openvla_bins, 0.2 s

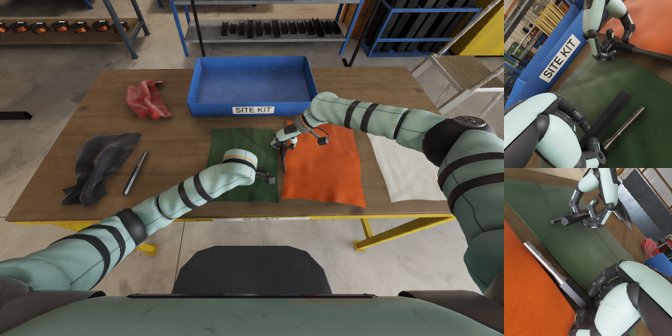R 107 -66 691, 0 52 85, -100 0 0, 10, tips 14 24 90, 15 56 91, 6 36 63. L -22 9 631, -3 52 85, -1 85 -52, 3, tips 15 -27 90, 15 -48 92, 5 -37 53. Base. Head 0 55. Camera 558, 0 -52 -86

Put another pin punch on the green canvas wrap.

127 128 128 128 128 128 32 128 128 128 128 128 128 128 128 128 128 128 128 128 128 128 0 128 128 128 128 128 128 128 128 128 128 128 128 128 128
